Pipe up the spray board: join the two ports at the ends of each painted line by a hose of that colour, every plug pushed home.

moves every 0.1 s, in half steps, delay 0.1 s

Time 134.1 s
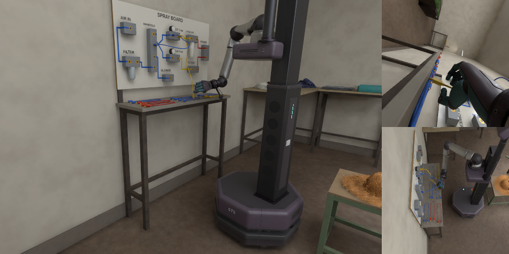C515 R506541639406534508486486402013t518528607i517567607m506544574r490540566l479539560e581440673

hold
hold
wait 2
Rt500505500i501495500
hold
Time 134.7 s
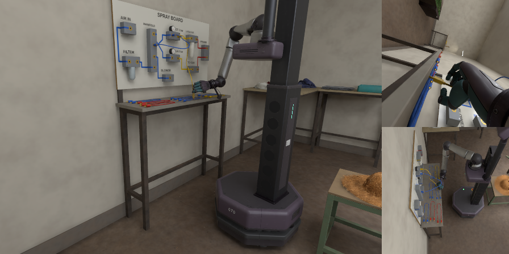C515 R504541639406534508486486402013t518528607i517567607m506544574r490540566l479539560e580441673

Ri501495500
Ri500495500
Rt500501500i500495500
Rt500502500i500495500
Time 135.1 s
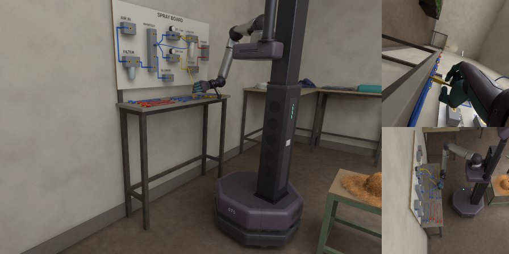C515 R504541639406534508486486402005t518532607i518561608m506544574r490540566l479539560e580441673

Rt500503500i501495500
Rt500503500i501495500
Rt500503500i501495500
Rt500503500
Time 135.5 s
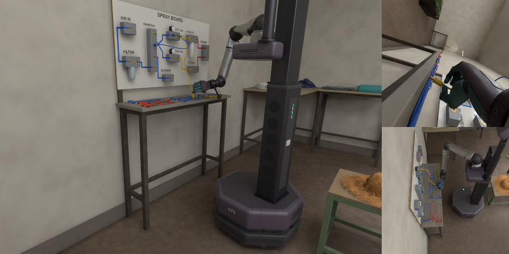C515 R504541639406534508486486402000t518535607i519554608m506544574r490540566l479539560e580441673

Rt500499499i500499499
Rt500503497i500496497m500500499r500501499l500500499
Rt501507495i501493495m500500497r500500497l500500497
Rt501509495i502492495
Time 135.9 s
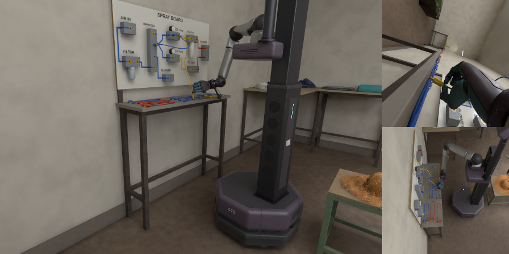C515 R504541639406534508486486402000t517535606i519553608m506544574r490540566l479539559e580441673

Rm500500497r500500497l501500497
R502496499t501510495i501491494m500500497r500500497
R502494499i498490493m500500497r500500497l500500498
R500482500t503509496m500500497r500500497l500500498
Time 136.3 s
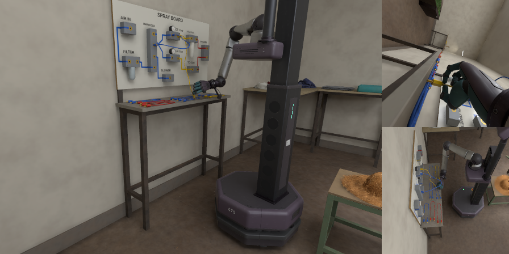C515 R504541639406534508486486402000t516536606i523552608m507544570r491540562l479540556e580440673

R500472500t502505498i500494497m500500497r500500497l500500498
R500462500t502503499i500496498m500500497l500501498
R501458502m500500497r499501498l500501498
R500468500t502504499i500496498
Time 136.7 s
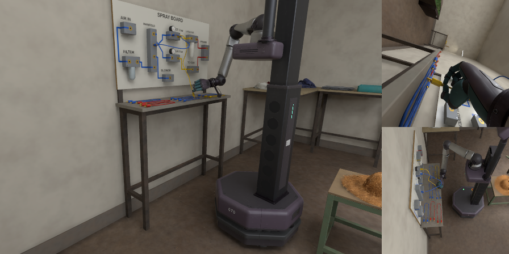C515 R504538639406534508486486402000t516538606i520551608m507544567r491540559l479540554e580437673

R502480499m500501498r500502499l500501499
Ri500496498
Rt501504498i500496498m500501500r500502500
Rt501505498
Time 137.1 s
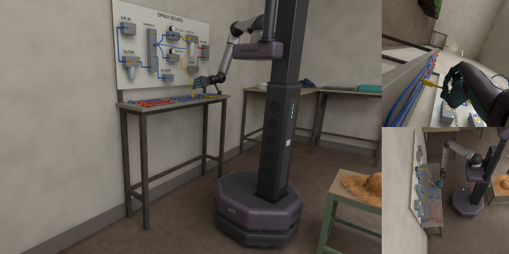C515 R504534639406534508486486402000t517539606i520549607m507545564r490542557l478541552e581434673

Ri501495497
Rt501506497i501496497
Rt501507497i501495497
hold
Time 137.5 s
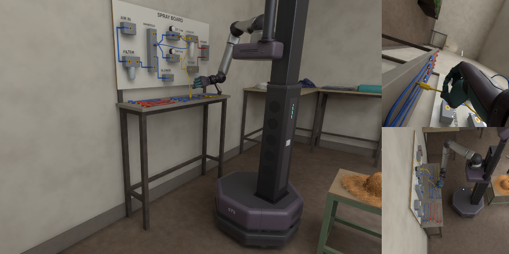C515 R504534639406534508486486402000t517539606i520549607m507545564r490543557l478541552e581433673

R511506501t501504498i500499498m500500502r500499501l501500501
R522514501t501495501i499508500r500500503l501499504
R530522502t500489501i498516501m500499505r500499504l501498506
R535526503t500487502i498515501m500499508
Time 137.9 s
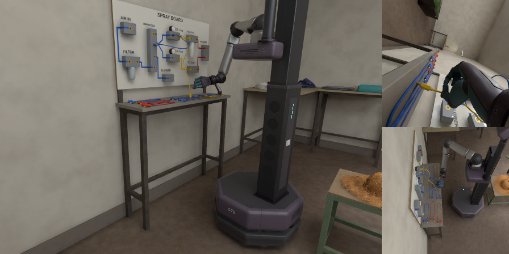C515 R505534639406534508486486402000t517539606i519552607m507545565r490542558l479541553e582434673

R537528504r500497504l500499504
R537526504499502498500t500497499m500500505r500498504l500500502
R528520503t500500499l500500502
hold
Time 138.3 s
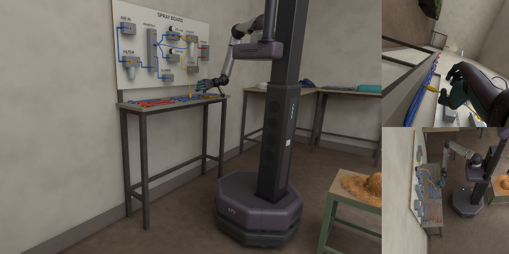C515 R510539640406534508486486402013t517527607i517567608m507544573r490540564l479539559e584437674

R508506499500500500500r500501501
hold
hold
hold
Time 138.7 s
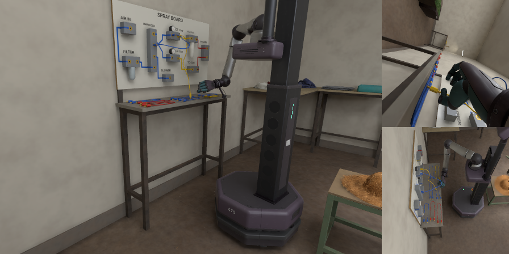C515 R512540640406534509486486402013t517527607i517567608m507544574r490540566l479539560e585439674

R516486516502502493500
R521478531504506486500
R490484533504508480500
R450498521504508480500
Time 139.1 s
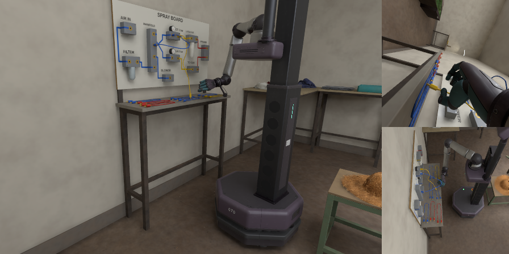C515 R514539643408538511484488402013t517527607i517567608m507544574r490540566l479539560e586436674

R441506507
R458506502501502491500
hold
hold
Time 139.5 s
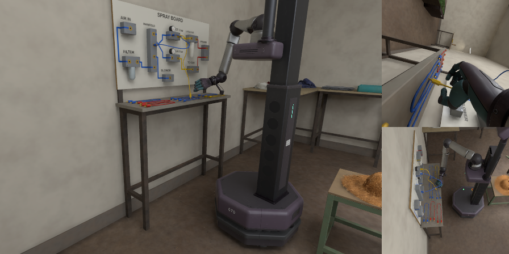C515 R507540645412545513480490402013t517527607i517567608m507544574r490540566l479539560e581432673

hold
hold
R483504493
R467508490502502499500
R459510491
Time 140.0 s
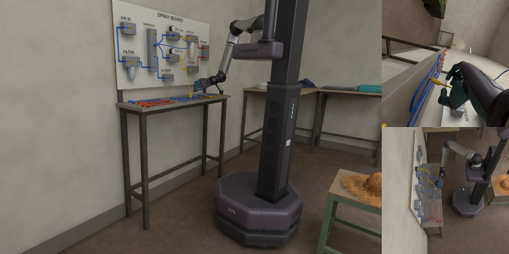C515 R506540645412545513480490402013t517527607i517567608m507544574r490540566l479539560e580432672

R463508496
R472504499
R480502503
R487502500
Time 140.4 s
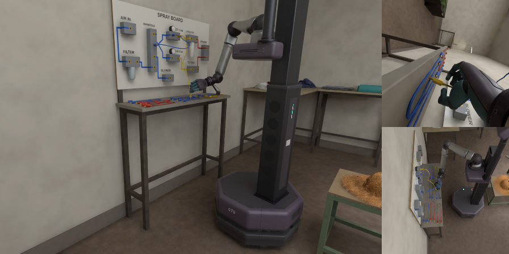C515 R500541644412546514479491403013t517527607i517567608m507544574r490540566l479539560e576434672

hold
hold
hold
R502498499
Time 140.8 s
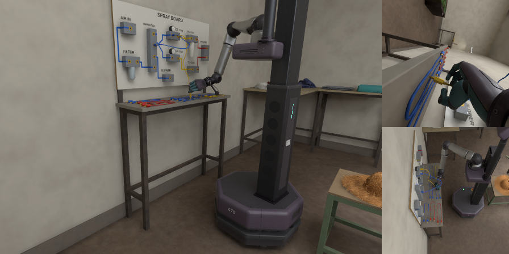C515 R498542645412546514479491403013t517527607i517567608m507544574r490540566l479539560e575434671

hold
Rt500505500i500495500
hold
Ri500495500
Ri500495500
Rt500501500i501495500
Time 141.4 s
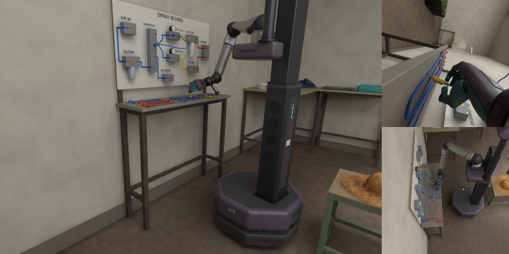C515 R498542645412546514479491403006t517532607i518562608m507544574r490540566l479539560e575434671

Rt500502500i501495500
Rt500503500i501495500
Rt500503500i500495500
Rt500503500i500495500
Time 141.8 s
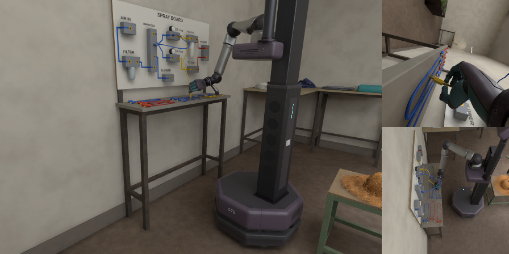C515 R498542645412546514479491403000t517534607i519555608m507544574r490540566l479539560e575434671

Rt500499499i500499499
Rt501503498i501496498m500500499r500500499l500500499
Rt501507496i501493495m500500497r500500497l500500497
Rt501509496i502491495
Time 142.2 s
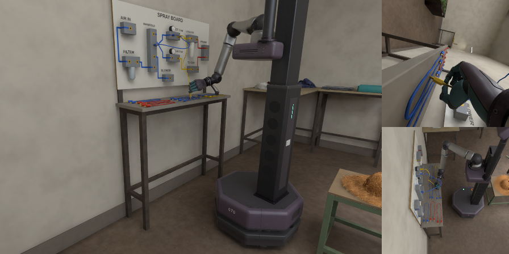C515 R498542645412546514479491403000t517535606i519553608m507544574r490540565l479539559e575434671

R502496499m500500497r500500497l501500497
R502492499t501508496m500500497r500500497l501501498
R502484499t501509496i499491495m500500497l501501498
R500472500m500500497r500500497l500500498
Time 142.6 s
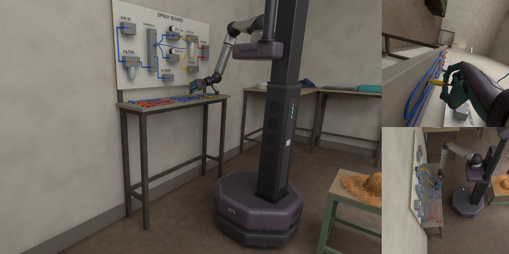C515 R498541645412546514479491403000t517536606i523552608m507544570r491540561l479540556e576434671

R498462501m500500497l500500498
R498458501t501510495i499491494m500500497r499501497l500500498
R500468500
R500480500m500500497l500501498
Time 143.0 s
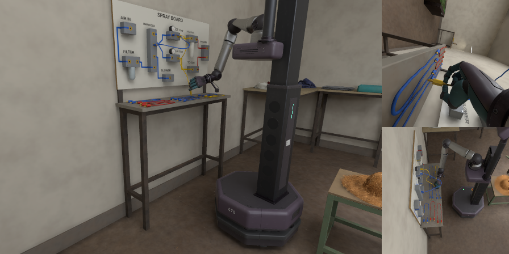C515 R498536645412546514479491403000t517536606i521552608m507544566r490541558l479540553e576430671

hold
Rm500501498r500501499
hold
hold
R502486499505494502500r500501499l500501499
